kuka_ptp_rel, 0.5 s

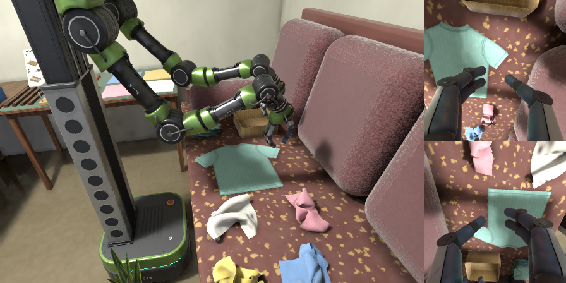R joints 7 23 94 11 -78 165, 654 -274 914, 0 0 -100, -99 -15 0, 31, tips 0 -25 145, 12 24 147, -12 24 147. L joints -26 41 63 -18 -69 -152, 710 -45 912, 0 0 -100, 100 2 0, 32, tips 0 25 146, 12 -24 147, -12 -24 147. Torso joints 604. Base. Camera 322 -1043 1454, 9 83 -55, 99 -14 -5

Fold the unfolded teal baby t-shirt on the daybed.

R: PTP_REL {A1 0.01, A2 -0.08, A3 -0.07, A4 0.01, A5 0.14, A6 -0.03}
R: GRIP(31.8)
L: PTP_REL {A1 0.07, A2 -0.15, A3 0.09, A4 0.04, A5 0.08, A6 -0.05}
L: GRIP(32.3)
SET_torso({t1 -45.4})
